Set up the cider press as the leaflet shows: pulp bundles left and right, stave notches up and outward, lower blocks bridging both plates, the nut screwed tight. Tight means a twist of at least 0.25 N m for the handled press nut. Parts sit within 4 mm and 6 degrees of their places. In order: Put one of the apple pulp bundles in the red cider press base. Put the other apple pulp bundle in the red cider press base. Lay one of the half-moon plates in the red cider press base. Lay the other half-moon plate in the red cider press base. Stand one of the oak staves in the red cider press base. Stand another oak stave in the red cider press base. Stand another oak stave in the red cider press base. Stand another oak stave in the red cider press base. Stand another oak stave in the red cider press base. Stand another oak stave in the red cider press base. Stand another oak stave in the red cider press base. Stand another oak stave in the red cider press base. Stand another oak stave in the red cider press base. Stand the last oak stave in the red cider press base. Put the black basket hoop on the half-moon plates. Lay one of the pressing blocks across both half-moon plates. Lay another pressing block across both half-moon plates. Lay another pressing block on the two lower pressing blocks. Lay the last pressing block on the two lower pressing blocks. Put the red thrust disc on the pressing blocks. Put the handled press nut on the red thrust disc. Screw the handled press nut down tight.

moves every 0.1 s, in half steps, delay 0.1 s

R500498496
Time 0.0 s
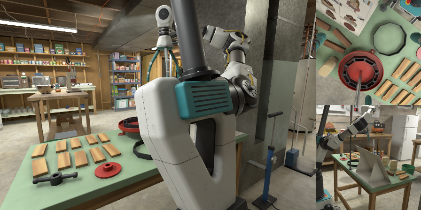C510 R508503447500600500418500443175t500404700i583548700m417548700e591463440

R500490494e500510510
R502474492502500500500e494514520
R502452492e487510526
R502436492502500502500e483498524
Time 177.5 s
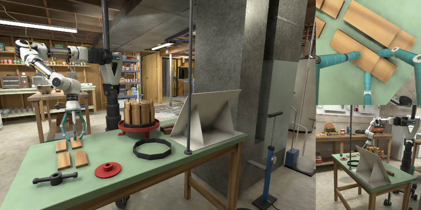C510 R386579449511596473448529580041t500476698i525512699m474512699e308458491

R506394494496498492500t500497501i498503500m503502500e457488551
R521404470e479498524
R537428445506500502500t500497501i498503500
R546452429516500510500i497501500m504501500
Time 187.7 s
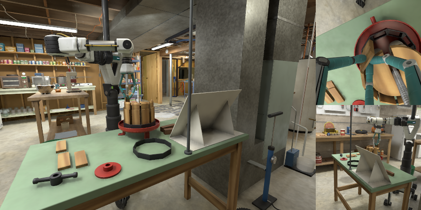C510 R453531485497600497592502462003t500489698i504505697m496505697e370458463

hold
hold
R498498502
hold
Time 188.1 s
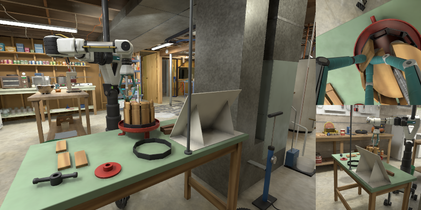C510 R453533484497600500592503462003t500489698i504505697m496505697e369459463

hold
R500500504
R500504504t500515495i486489493m514490493
R500506504t500505498i495496498m505496498
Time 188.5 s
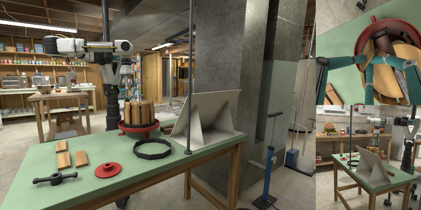C510 R453533483497600500592503462003t500489698i504505697m496505697e369459463

Rt500499500i501500500m499500500
Rt500499500i501501500m499501500
Rt500499500i501501500m499501500
Rt500498500i502501500m498501500
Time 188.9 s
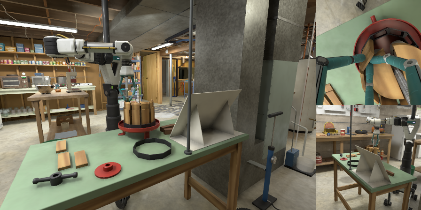C510 R453534483497600500592503462008t500487699i506507698m494507698e369459463

Ri502501500m498501500
Rt500498500i504501500m497501500
Ri505501501m495501501
Rt500499500i505501501m494501501
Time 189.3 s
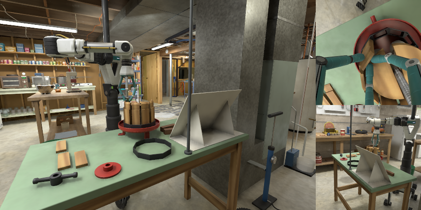C510 R453534484497600500592503462013t500485699i509508698m491508698e369459463

Rt500499500i504501501m495501501
Rt500499501i503501501
R500496502t500499501i502500501m498500501
R498488504
R494476504500502500500t500497500i503501500m497502500
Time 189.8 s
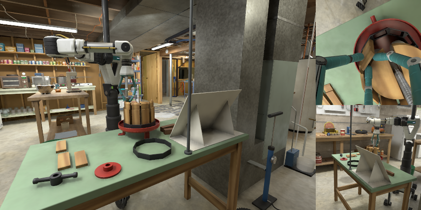C510 R453534483497600500592503462021t500483700i514509699m486509699e369459463

R480458508500508500500t500493500i506504500m494504500
R462442505498520500500t500498500i502501500m498501500
R440432495496548498500t500495500i505503500m495502500
R420434478492576496500t500491500i508504500m492504500
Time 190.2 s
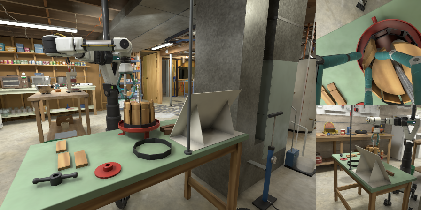C510 R450529484497600500591503458031t500478700i519511699m481511699e366458464

R405450458490604492500t500485500i513507500m487507500
R395470446490620490500i510506500m490506500
R389494437492628486500t500494500
R387514437492630486500
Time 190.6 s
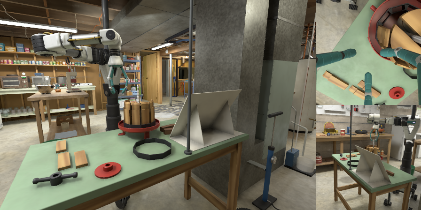C510 R436520478500600496558496419057t500464700i530517700m469517699e349456467

R387530437494632484500i501500500
R389540439494632482500
R391548441497632478500e376506579
R391554445497630478500e384514583
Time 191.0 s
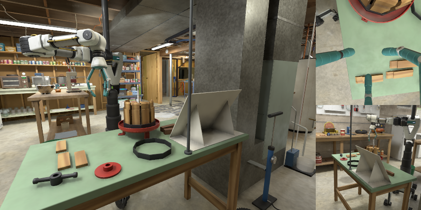C510 R418524466504599491486491401061t500463700i532518700m468518699e326456477

R395562448499630474500
R399570450501630472500
R401578452501630470500e418510584
R405582454503630470500e428512578
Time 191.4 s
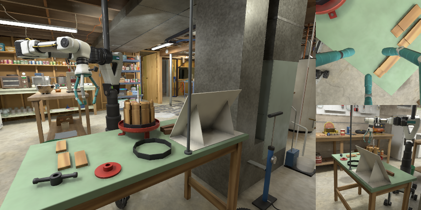C510 R401534456509598485422497438061t500463700i532518700m468518699e309458490

R409586458503628466500e442522573
R415592458505628464500e450522565
R423600462507628462500e461530555
R431606466509626462500
